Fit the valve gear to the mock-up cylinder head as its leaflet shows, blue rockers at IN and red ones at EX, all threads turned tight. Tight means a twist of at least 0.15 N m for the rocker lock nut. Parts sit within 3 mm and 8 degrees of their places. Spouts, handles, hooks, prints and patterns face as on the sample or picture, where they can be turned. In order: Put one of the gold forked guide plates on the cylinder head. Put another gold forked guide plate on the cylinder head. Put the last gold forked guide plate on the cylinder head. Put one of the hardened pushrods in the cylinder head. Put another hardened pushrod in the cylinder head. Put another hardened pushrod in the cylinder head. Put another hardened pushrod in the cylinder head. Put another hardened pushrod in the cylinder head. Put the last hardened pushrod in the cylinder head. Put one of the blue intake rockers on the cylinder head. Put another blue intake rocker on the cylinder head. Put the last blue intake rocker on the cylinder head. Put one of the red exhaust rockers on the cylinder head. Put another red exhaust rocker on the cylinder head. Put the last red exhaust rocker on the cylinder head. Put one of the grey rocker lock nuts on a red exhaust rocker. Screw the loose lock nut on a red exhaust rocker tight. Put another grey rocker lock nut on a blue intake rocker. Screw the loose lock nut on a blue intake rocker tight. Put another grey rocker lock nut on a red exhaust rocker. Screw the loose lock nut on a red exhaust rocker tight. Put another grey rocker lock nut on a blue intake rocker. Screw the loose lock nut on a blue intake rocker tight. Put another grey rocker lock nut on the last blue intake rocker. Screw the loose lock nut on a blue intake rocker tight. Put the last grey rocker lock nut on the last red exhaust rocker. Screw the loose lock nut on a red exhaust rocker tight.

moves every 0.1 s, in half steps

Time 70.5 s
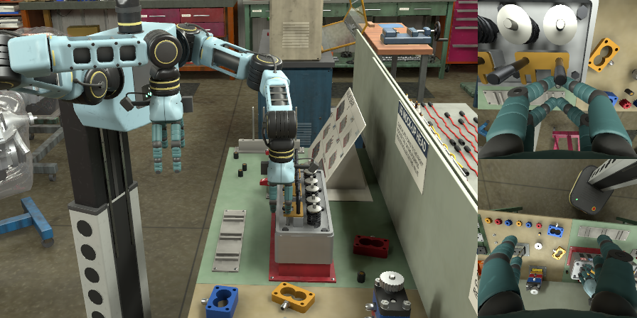C524 R461610508500600500496500600112t519434631i519566631m481566631r481434631e388555486 L522665548500600501494501400003t519511631i519491631m481493631r481505631e514597623

Lt500503500i500497500m500497500r500503500
Lt500505500i500495500m500495500r500505500
Lt500508500i500491499m500491500r500510500
Lt500504500i500493500m500492500r500510500
Lm500494500
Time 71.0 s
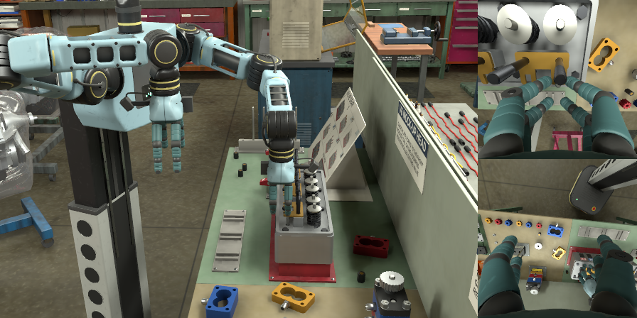C524 R461610508500600500496500600112t519434631i519566631m481566631r481434631e388555486 L522665548500600501494501400019t519519631i519483631m481485631r481514631e514597623

hold
hold
L499486504
L498470506
L498442514
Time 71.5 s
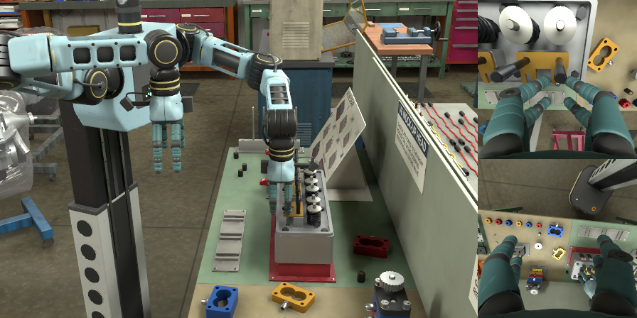C524 R461610508500600500496500600112t519434631i519566631m481566631r481434631e388555486 L522663548500600500494500400020t519518631i519482631m481482631r481518631e514597624

L499422527
L501414563
L500416600
L499436639
L500458666
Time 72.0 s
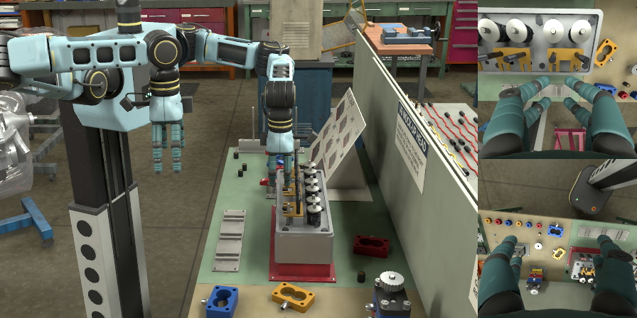C524 R461610508500600500496500600112t519434631i519566631m481566631r481434631e388555486 L522648560500600500493500400020t519518631i519482631m481482631r481518631e521590638

L499482685
L494498692
L492508693
L489512695
L489512695
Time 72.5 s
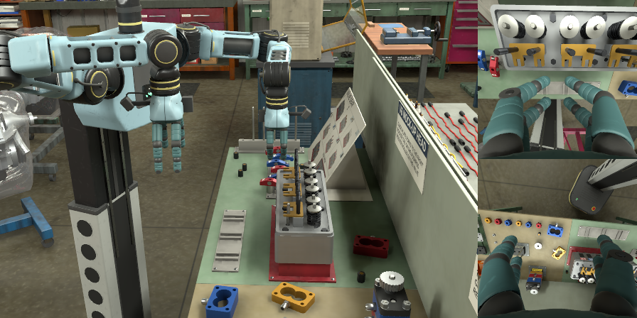C524 R461610508500600500496500600112t519434631i519566631m481566631r481434631e388555486 L522647597501600499493499400020t519518631i519482631m481482631r481518631e521589674

L487512696
L485512696
L484514693
L482514693
L480512692
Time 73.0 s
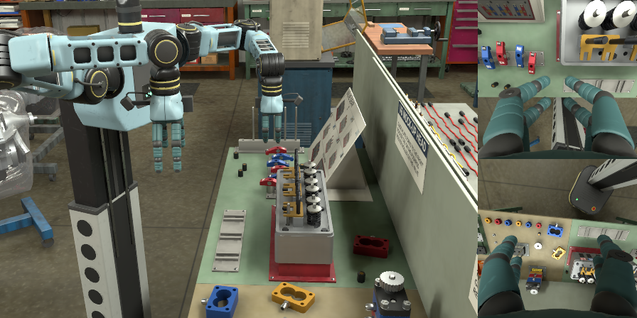C524 R461610508500600500496500600112t519434631i519566631m481566631r481434631e388555486 L520649635500600499494499400020t519518631i519482631m481482631r481518631e498585708

L478512691
L475512693502500501500e315456569
L473512692e318458545
L472512692e326462525
L472512692e341466508
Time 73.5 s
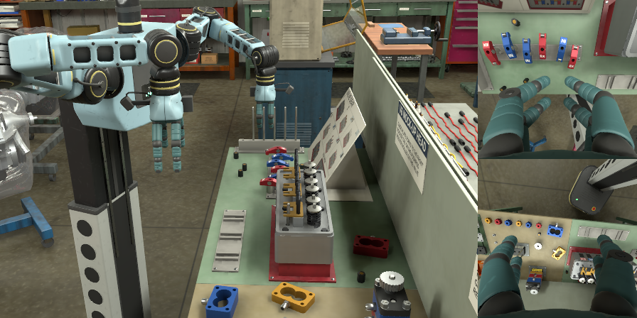C524 R461610508500600500496500600112t519434631i519566631m481566631r481434631e388555486 L516652672500600499494499400020t519518631i519482631m481482631r481518631e462577723

L469512693e369470493
L467512692e389476487
L467512692e413484485
L465512692e429490486
L463512691e453494489
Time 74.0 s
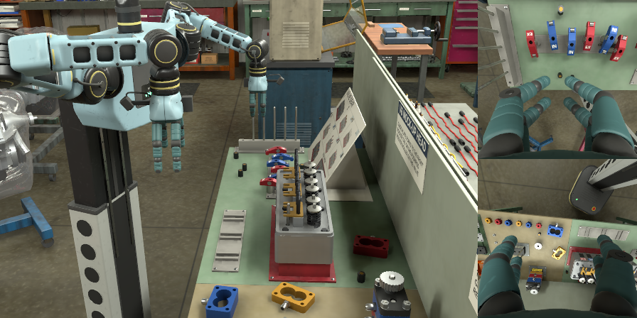C524 R461610508500600500496500600112t519434631i519566631m481566631r481434631e388555486 L511654710500600499494499400020t519518631i519482631m481482631r481518631e440572721

L460512688e467506492
L460512682
L463510662
L468508639
L475506599
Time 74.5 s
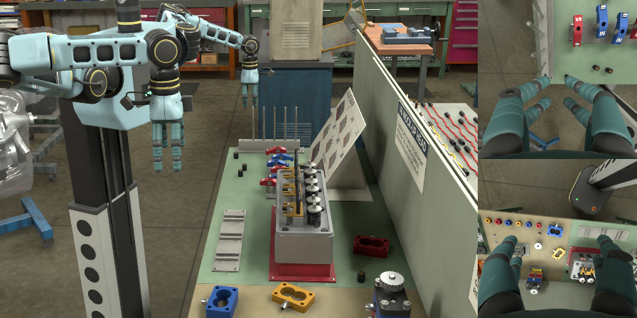C524 R461610508500600500496500600112t519434631i519566631m481566631r481434631e388554486 L504656743500600499494499400020t519518631i519482631m481482631r481518631e437574721

L483504566
L490502535
hold
hold
L498498501
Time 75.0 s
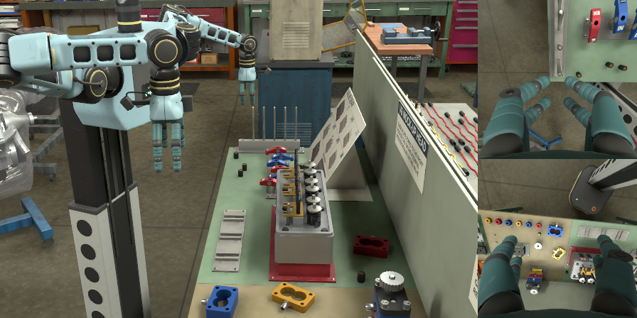C524 R461610508500600500496500600112t519434631i519566631m481566631r481434631e388554486 L502657752500600500494500400020t519518631i519482631m481482631r481518631e438575721

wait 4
L499500498
L499500496
hold
hold
hold
L499508498
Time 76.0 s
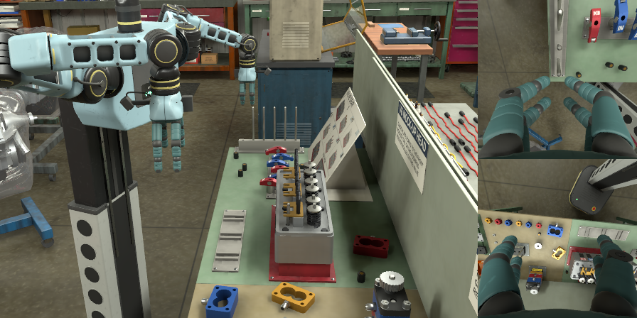C524 R461610508500600500496500600112t519434631i519566631m481566631r481434631e388554486 L503657752500600500494500400020t519518631i519482631m481482631r481518631e438575721

L499518498
L499536496e507520504
L501548496e510520503
L501548498
L501538498
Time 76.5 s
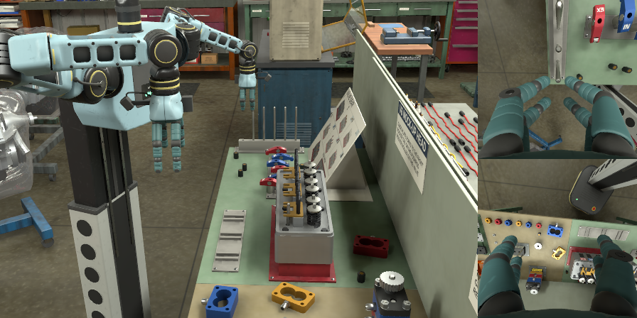C524 R461610508500600500496500600112t519434631i519566631m481566631r481434631e388555486 L503664751500600500494500400020t519518631i519482631m481482631r481518631e440577722

L498522499
hold
hold
hold
hold
Lt500495500i500506500m500505500r500496500
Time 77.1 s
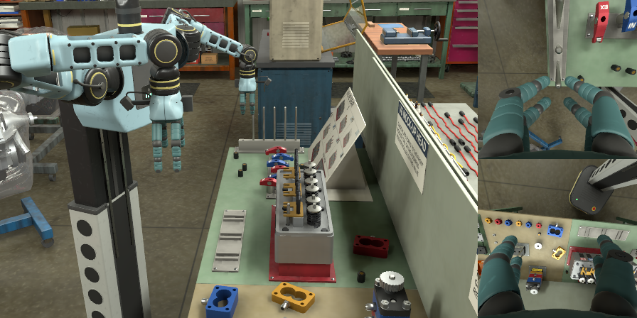C524 R461610508500600500496500600112t519434631i519566631m481566631r481434631e388555487 L503667751500600500494500400020t519518631i519482631m481482631r481518631e441578722

hold
Lt500495500i500506500m500505500r500496500
Lt500495500i500506500m500505500r500496500
Lt500495500i500506500m500505500r500496500
Lt500495500i500506500m500505500r500496500
